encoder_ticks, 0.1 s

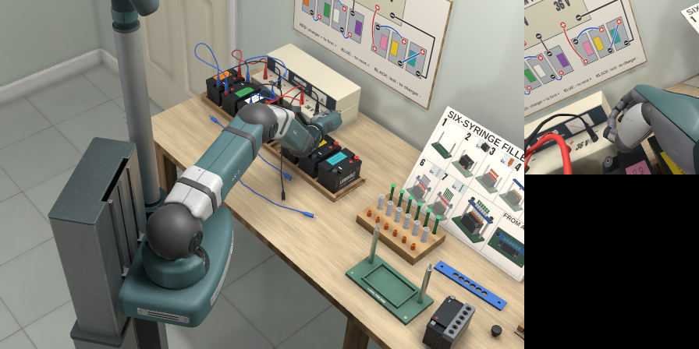R joints -72 75 66 -35 73, 281 789 903, -32 86 -39, 92 37 7, 0, tips 17 43 106, 19 56 108, 6 44 74. Torso joints 677. Base. Camera 411 -911 2226, -13 72 -68, 98 20 2
1231,2900,2794,1652,2873,0,17,43,106,19,56,108,6,44,74,677,0,0,2048

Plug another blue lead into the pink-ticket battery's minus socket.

1231,2901,2792,1653,2873,0,17,43,106,19,51,108,6,44,74,677,0,0,2048
